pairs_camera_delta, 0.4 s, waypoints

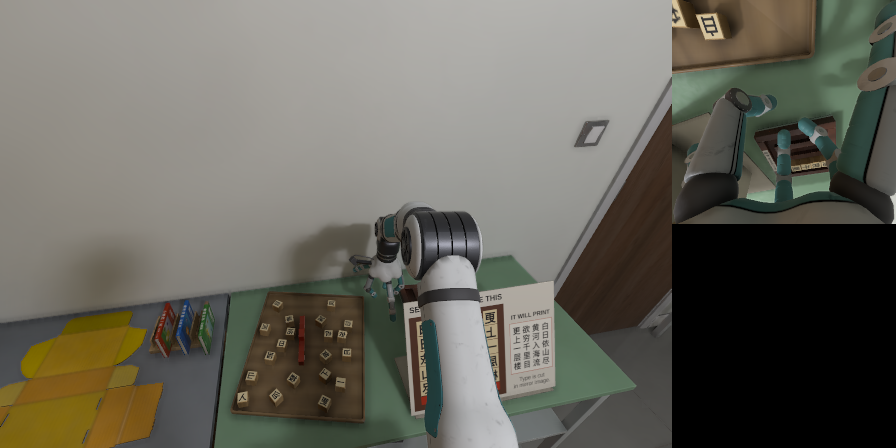R 150 218 1022, 0 81 59, 90 -26 36, 39, tips 0 -28 147, 112 -36 129, 16 22 147, -16 23 147, -112 -36 129. Base. Camera 876, 0 -81 -58

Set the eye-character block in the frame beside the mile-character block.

position x=-148 y=-1 z=+1 rotation rx=-0.1 ry=-12.9 rz=-9.0 grip=-1 thumb thumb_x=+0 thumb_y=+0 thumb_z=+0 index index_x=+0 index_y=+0 index_z=+0 middle middle_x=+0 middle_y=+0 middle_z=+0 ring ring_x=+0 ring_y=+0 ring_z=+0 little little_x=+0 little_y=+0 little_z=+0 | base forward=+0 left=+0 turn_left=+0.0
